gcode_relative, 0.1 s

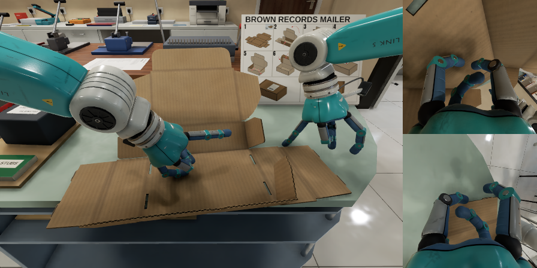R 496 -275 779, -28 -35 -89, -80 60 1, 0, tips 0 -12 120, 39 0 123, 0 -17 87, -96 0 108. L 452 26 763, 26 -51 -82, 92 38 6, 0, tips 0 12 119, 22 0 120, 0 17 87, -98 0 107. Base. Head 1 35. Camera 164 2 1049, 81 2 -58, 3 -100 0

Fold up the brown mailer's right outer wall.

T1 G91 G1 X-7.0 Y-0.4 Z0.3 A0.1 B-0.2 C-1.5 S0.0
T2 G91 G1 X0.0 Y0.0 Z0.0 A0.0 B0.0 C0.0 S0.5
